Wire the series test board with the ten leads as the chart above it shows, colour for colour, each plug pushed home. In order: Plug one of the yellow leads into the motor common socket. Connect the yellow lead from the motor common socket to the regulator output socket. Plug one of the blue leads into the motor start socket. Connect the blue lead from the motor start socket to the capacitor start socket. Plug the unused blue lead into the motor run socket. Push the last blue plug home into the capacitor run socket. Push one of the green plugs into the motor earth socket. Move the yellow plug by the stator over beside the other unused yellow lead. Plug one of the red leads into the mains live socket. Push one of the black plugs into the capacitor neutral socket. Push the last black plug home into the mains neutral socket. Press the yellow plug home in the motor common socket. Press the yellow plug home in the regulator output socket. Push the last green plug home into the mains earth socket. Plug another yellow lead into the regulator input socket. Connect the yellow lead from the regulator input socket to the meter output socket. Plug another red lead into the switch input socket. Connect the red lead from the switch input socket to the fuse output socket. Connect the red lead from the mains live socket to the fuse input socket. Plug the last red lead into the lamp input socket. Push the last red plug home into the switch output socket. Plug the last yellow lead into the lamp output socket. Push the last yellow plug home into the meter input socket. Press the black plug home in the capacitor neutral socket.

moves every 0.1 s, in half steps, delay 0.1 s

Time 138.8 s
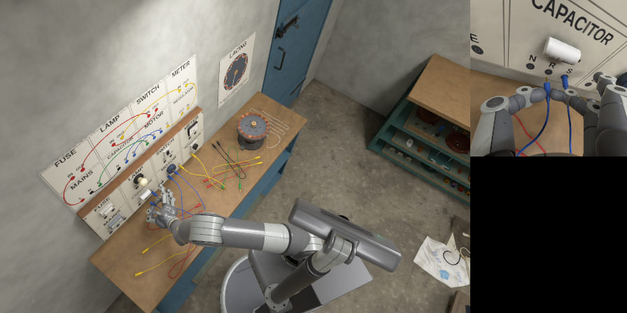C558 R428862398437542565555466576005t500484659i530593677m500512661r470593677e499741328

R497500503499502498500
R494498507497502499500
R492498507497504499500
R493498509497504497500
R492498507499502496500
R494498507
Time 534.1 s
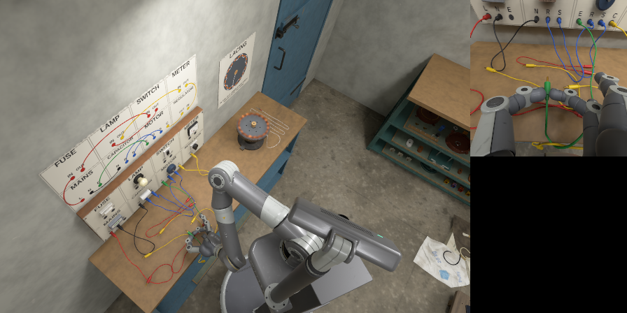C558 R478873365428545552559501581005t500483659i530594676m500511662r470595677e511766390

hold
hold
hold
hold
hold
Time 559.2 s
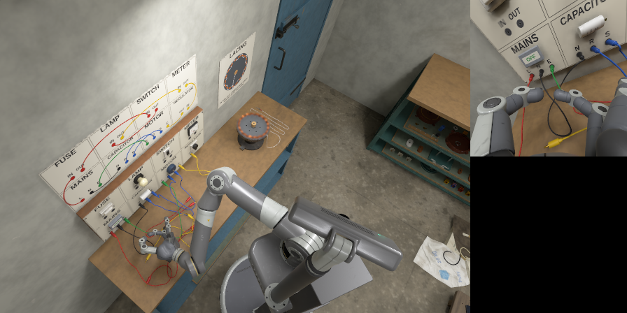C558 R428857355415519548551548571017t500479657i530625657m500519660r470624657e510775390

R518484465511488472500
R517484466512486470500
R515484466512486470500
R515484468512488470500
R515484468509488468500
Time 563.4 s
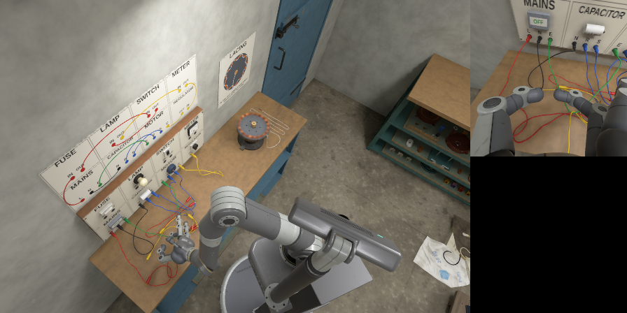C558 R452852350429557542549497587017t500479657i530625657m500519660r470625657e514716338

R573514572499510486500
R570514569494510479500
R568514568492512473500
R564516565491512471500
R558520559492510473500
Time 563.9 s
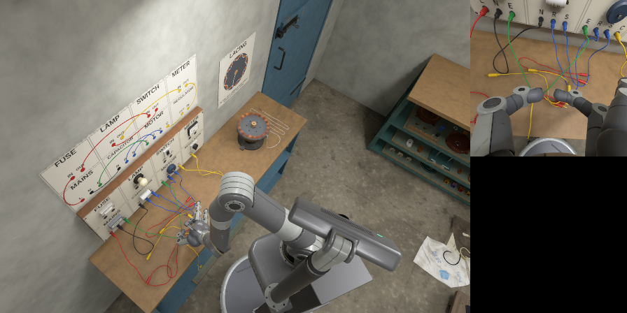C558 R471856370445570546556490582017t500479657i530625657m500519660r470625657e519711347

R548530552496508484500
R536542542505506496500
R523554532512504508500e436574508
R513562523518502519500e414606493
R509562518520500524500e411626488
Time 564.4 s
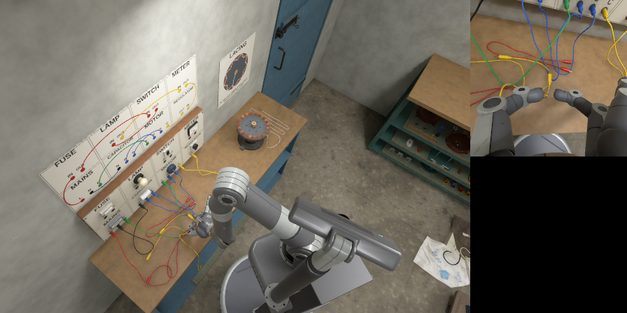C558 R482868382451571551560485578017t500479657i530625657m500519660r470625657e516718355

R509560518520498524500
R507548512518498519500
R505534507512500515500
R501518504508500510500
hold
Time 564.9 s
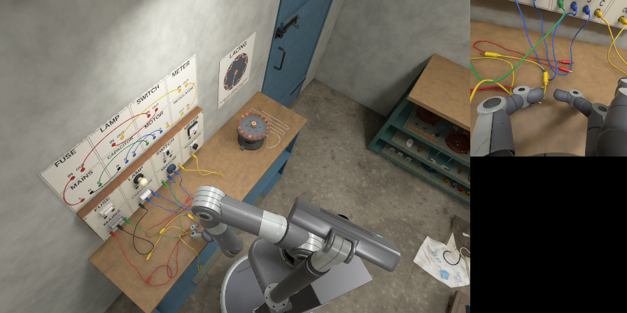C558 R483881386440554560562484577017t500479657i530625657m500519660r470625657e498747353

R500502500
hold
hold
hold
R496500501500506500500
R491500506500512500500
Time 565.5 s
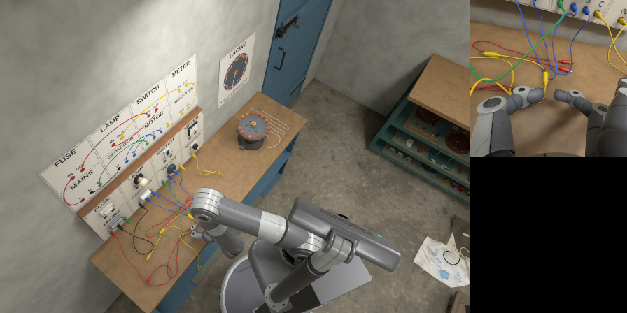C558 R483881386440552560562484577017t500479657i530625657m500519660r470625657e497750353

R486502508500522500500
R480504510500530500500
R479506512500532500500
R481508512500530500500
R487512510499522498500
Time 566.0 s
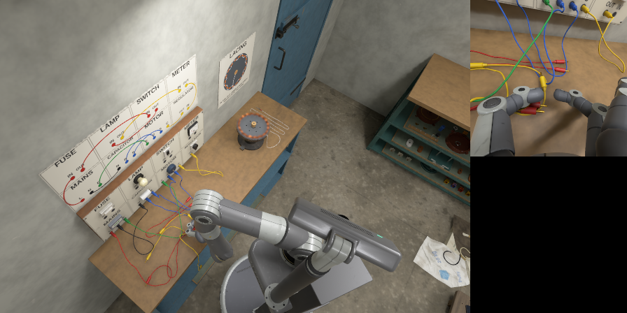C558 R479882389454552572577484561017t500479657i530625657m500519660r470625657e497749350

R490518506499512498500
R494520507500506500500
R497518503
R501512502
R501506502
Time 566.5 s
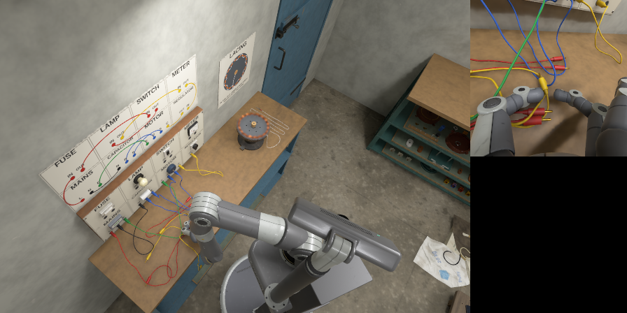C558 R477887391463552577584484552017t500479657i530625657m500519660r470625657e496753349

R500504500
hold
hold
hold
R498500501
R496500501
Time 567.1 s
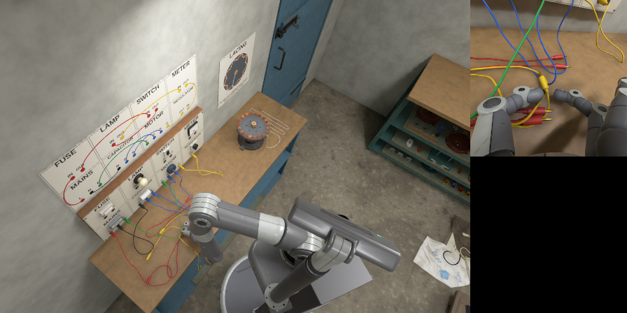C558 R477888391463552577584484552017t500479657i530625657m500519660r470625657e496754349

R494500502
hold
R498498501
hold
R500500500
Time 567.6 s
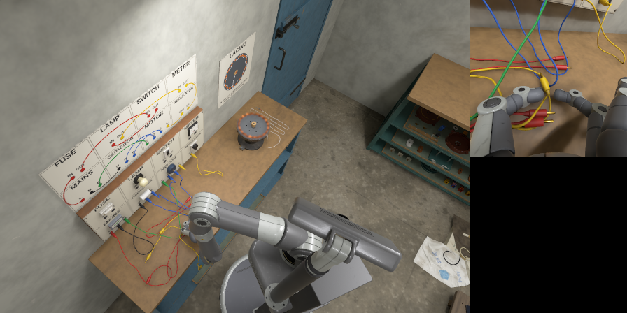C558 R476888391463552577584484552017t500479657i530625657m500519660r470625657e496754350

hold
Rt500504500m500496500
Rm500495500
Rt500504500m500495500
Rt500504500m500495500
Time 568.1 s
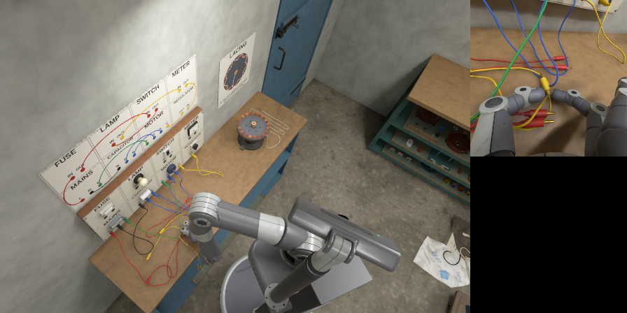C558 R476888391463552577584484552010t500482657i530625657m500515660r470625657e496754350

Rm500495500
Rt500503500m500495500
Rt500504500m500495500
Rt500504500m500495500
R500498500t500504500m500495500
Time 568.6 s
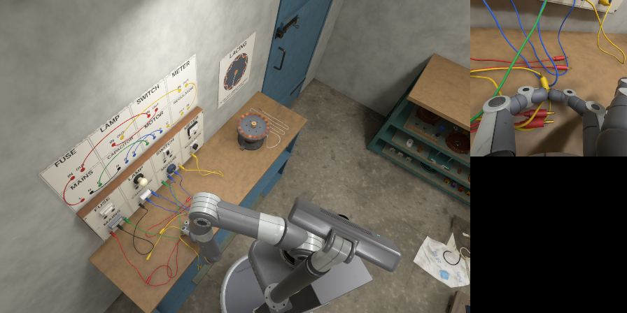C558 R476888391463552577584484552000t500487658i530625657m500509660r470625657e496754350

R500492500t500502499m500496498
R500484500t500503498i500497503m500494496r500498502
R500480500t500504498i500496504m500493496r500497503
R500480500t500504498m500493496r500496503
R501488502i500497503m500492496r500496503
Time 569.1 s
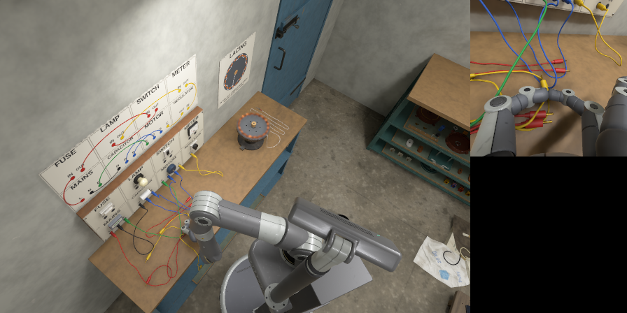C558 R476884391463552577584484552000t500488658i530622660m500507660r470622659e497751349

Rt500505497i500498501m500491495r500497503
R500500500i500498501r500494505
Rt500506496i500498502m500490494
Rt500502499i500492506m500496498r500492506
Rt500501499m500498498r500495503
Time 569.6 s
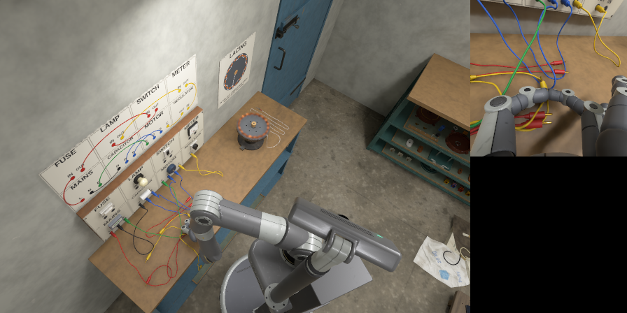C558 R476883391463552577584484552000t500488658i530618663m500506660r470615665e497749349

Rt500499499i500495503m500500498r500499501
Rt500495500i500505496m500505499r500506495
Rt500491501i500512491m500511500r500511491
Rt500490501i500513490m500512501r500510491
Rt500493500r500512490
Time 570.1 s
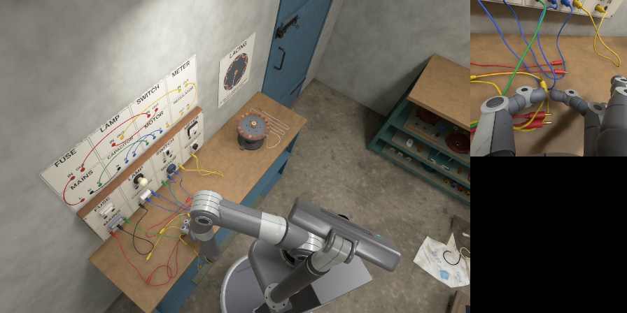C558 R476883391463552577584484552009t500482658i530620661m500514660r470615665e497749349

Rm500504500
Rt500499500r500505496
Rr500502498
Rt500501500m500499500
hold
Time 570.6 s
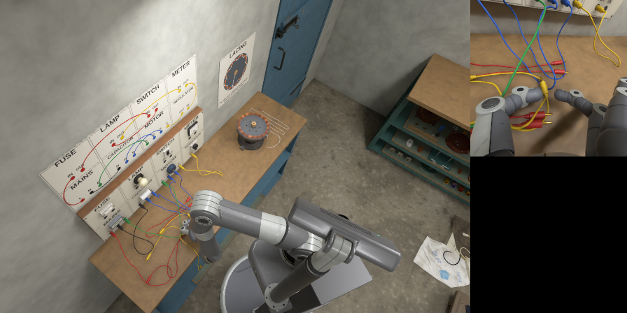C558 R476883391463552577584484552019t500478658i530625657m500520660r470624657e497749349

hold
R500502500
R501508502
R501514502
R500518500
R500520500
R498518501
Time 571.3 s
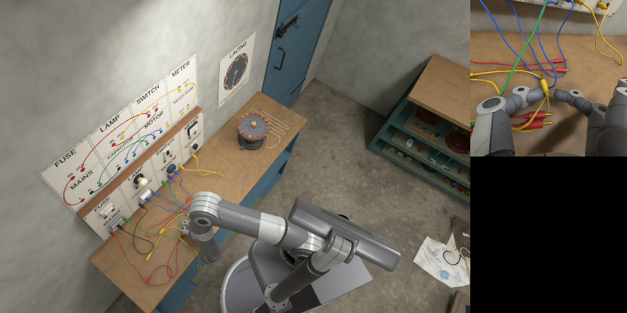C558 R476886391463552577584484552018t500478658i530625657m500519660r470625657e496752349

R498512501
R502506499
R502504499
hold
hold
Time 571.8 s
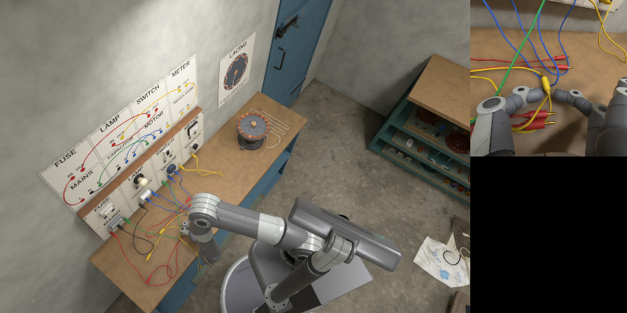C558 R476889391463552577584484552018t500479657i530625657m500519660r470625657e495755349

Rt500504500m500495500
hold
Rt500504500m500495500
Rt500504500m500495500
Rt500504500m500495500
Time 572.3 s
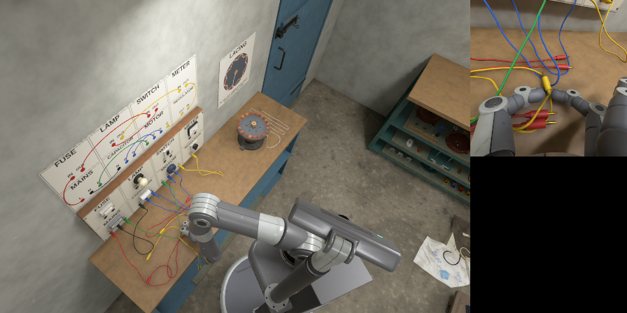C558 R475889391462552576584485552009t500482658i530625657m500514660r470625657e496754350

Rt500504500m500495500
Rt500504500m500495500
Rt500504500m500495500
R503496501t500505500m500494500
R503486501t500503498m500494496r500499501
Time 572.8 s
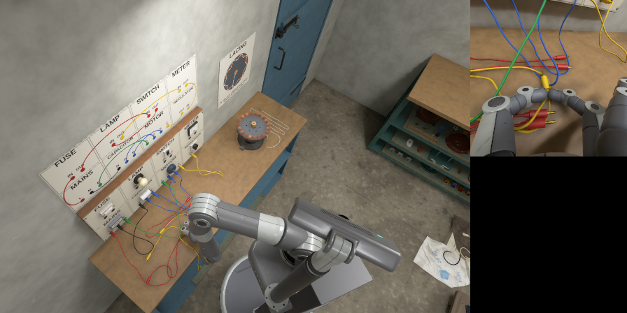C558 R476889391463553576584484552000t500486658i530625657m500508661r470625657e496755350

R501478502t500509495i500496503m500485490r500494505
R500476500t500510493i500492507m500483488r500493506
R500480500t500508495m500487492r500492506
Rt500509495i500492506m500485491r500492506
R500498500t500510494i500492506m500483489r500492506
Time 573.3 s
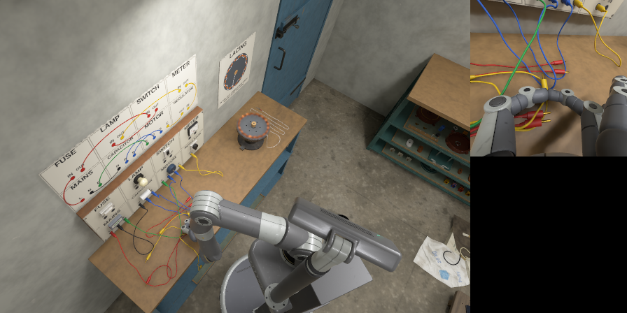C558 R476884391463552577584484552000t500488657i530618663m500505660r470617663e497750349

Rt500512493i500492506m500481487r500492505
Rt500513492i500492505m500480485r500492505
Rt500514491i500495503m500478484r500492505
Rt500512492i500495503m500481486r500492505
Rt500508495i500492505m500486490r500492505
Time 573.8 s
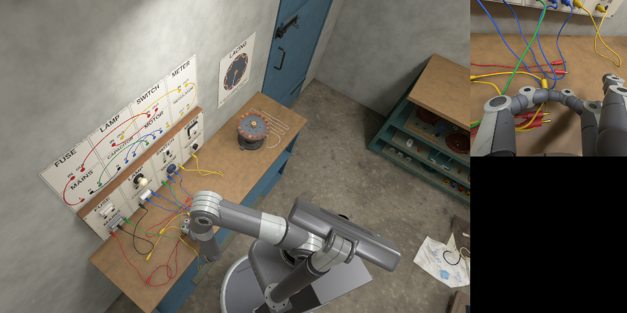C558 R476884391463552577584484552000t500488657i530606671m500505659r470605671e497749349

Rt500504497i500492505m500492494r500491504
Rt500501498i500492504m500497497r500492504
Rt500498499i500500499m500500498r500499500
Rt500493500i500514491m500508500r500516491
Rt500489501i500525483m500515501r500527482
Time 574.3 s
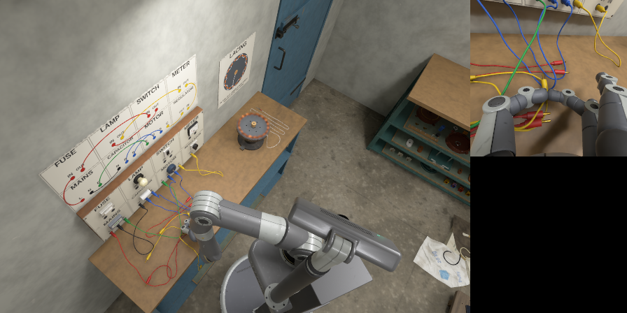C558 R476884391463552577584484552000t500486656i530598675m500507659r470596676e497749349

Rm500514502r500523485
Ri500514489r500514489
Rm500503500r500507494
Rt500500501r500502498
Rm500499500r500503497
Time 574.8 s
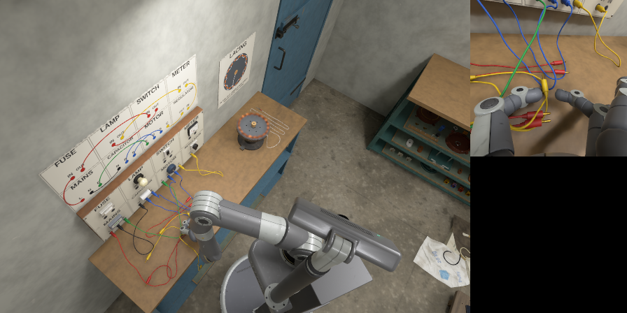C558 R476884391463552577584484552022t500477657i530624658m500521660r470621661e497749349

hold
Rt500501500r500505496
Rt500501500m500499500r500504496
R499500503501496502500t500502499m500497499r500503497
R498500505501490502500t500501500m500499500r500502498
R495502509501484502500t500502499i500499501m500496498r500501500
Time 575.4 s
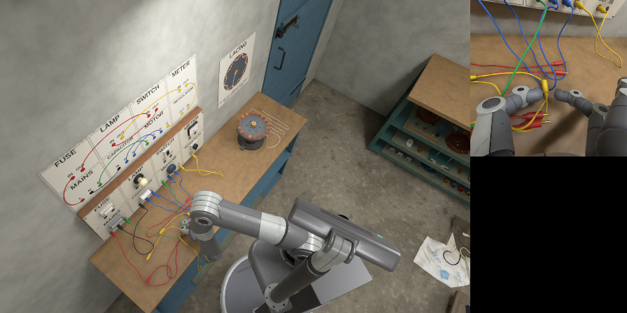C558 R475884392461552576583484554018t500478658i530624657m500519660r470624658e497750349

R492502512503476501500t500500501i500501500m500499500r500501499
R494506513503476503500t500502499i500499501m500497499r500498501
R495508509503480503500t500501500i500500499m500501501r500500499
R496510506503486501500r500504496
R499512503i500503497r500505496
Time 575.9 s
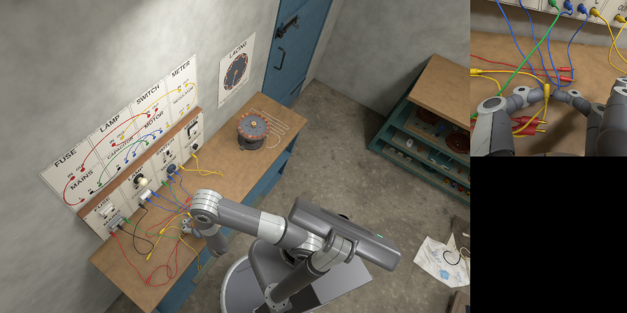C558 R473885394446549568571484568015t500479658i530622660m500517659r470620661e497753353

R501512502i500503497
R500506500i500503497r500504496
R500502500i500503497r500501499
Ri500503497
Ri500503497
Ri500503497
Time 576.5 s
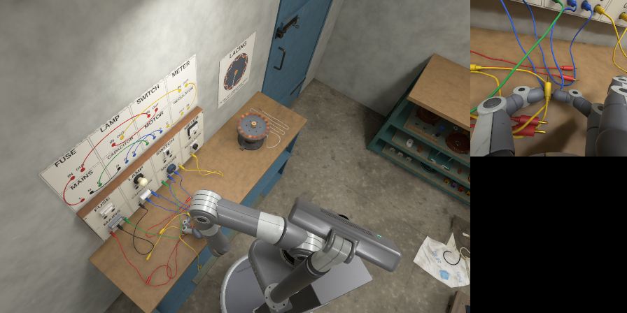C558 R473887394445549568571484569016t500479658i530618663m500518660r470625657e496756353

Ri500507494
hold
Rt500502500m500499500
Rt500505500m500495500
hold
Rt500504500m500495500
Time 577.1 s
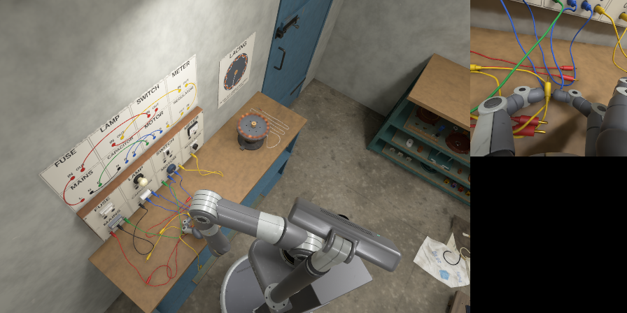C558 R473887394445549568571484569013t500481658i530625657m500517660r470624657e496756353

Rt500504500m500495500
Rm500495500
Rt500503498i500499501m500493497r500499501
Rt500510494i500496504m500483490r500495504
Rt500515490i500492507m500475483r500493506
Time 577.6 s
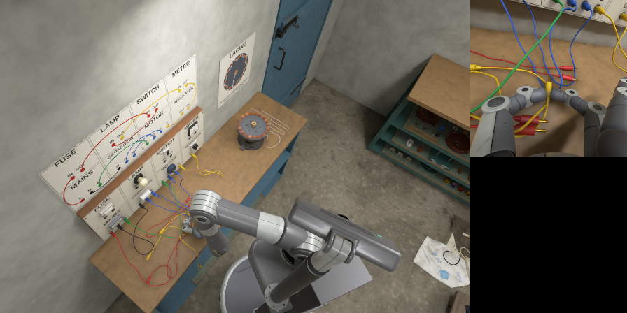C558 R473887394445549568571484569005t500484659i530625657m500513661r470624657e496756353

R500496500t500516490i500491507m500474482r500492506
R500488500t500517489i500492507r500492506
R500482500i500492506m500474482r500492506
R500478500i500492505r500492505
R502480499i500492505r500492505
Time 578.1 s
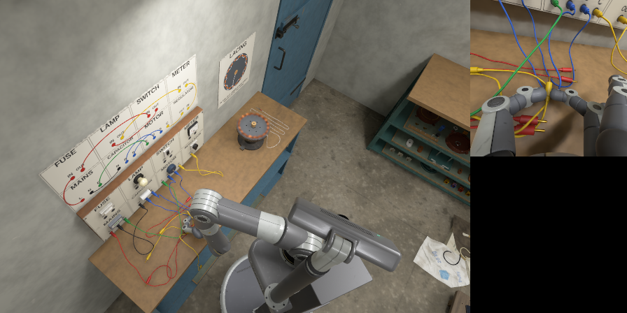C558 R473885394445549568570484569005t500484659i530613666m500512661r470613666e497753353

R502482499t500518488i500494504m500473482r500492505
R500488500i500493504r500492505
Rr500492504
hold
Ri500497501r500496502
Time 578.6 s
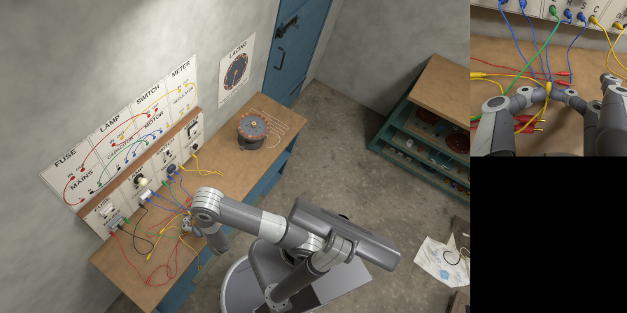C558 R473881394445549568571484569005t500484660i530602674m500512661r470601674e498749353

Ri500497501r500496502
hold
Ri500496502
hold
hold
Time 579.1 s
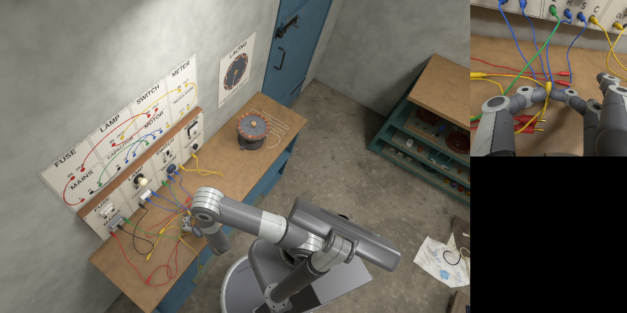C558 R473881394445549568571484569004t500484660i530597675m500512661r470595676e498749353

hold
hold
hold
hold
hold
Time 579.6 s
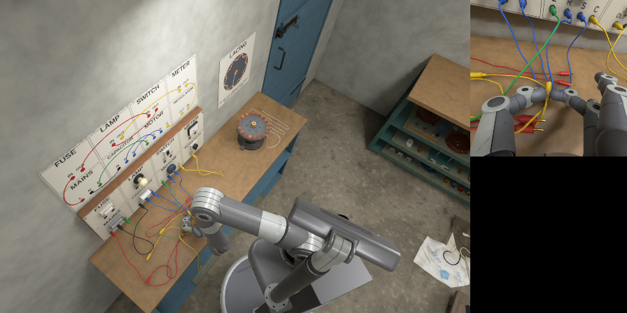C558 R473881394445549568571484569004t500484660i530595677m500512661r470595677e498749353

hold
hold
hold
hold
hold
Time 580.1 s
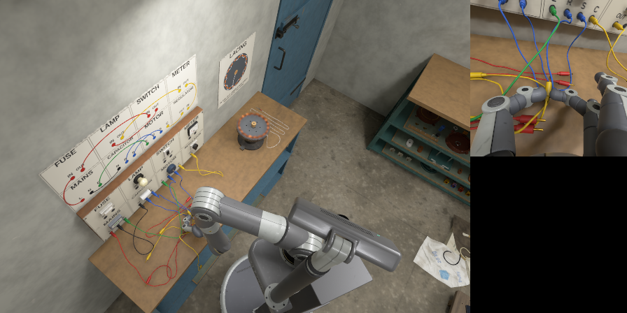C558 R473881394445549568571484569004t500484660i530595677m500512661r470595677e498749353

hold
hold
hold
hold
hold
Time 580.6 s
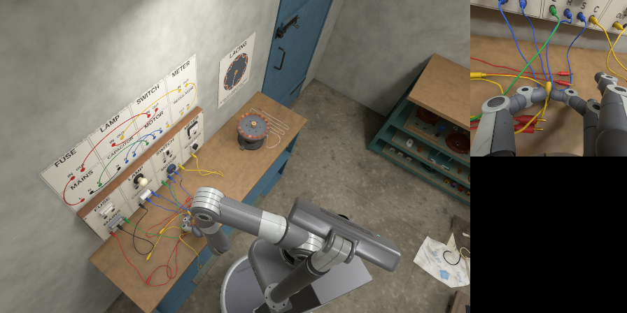C558 R473881394445549568571484569004t500484660i530595677m500512661r470595677e498749353

hold
hold
hold
hold
hold
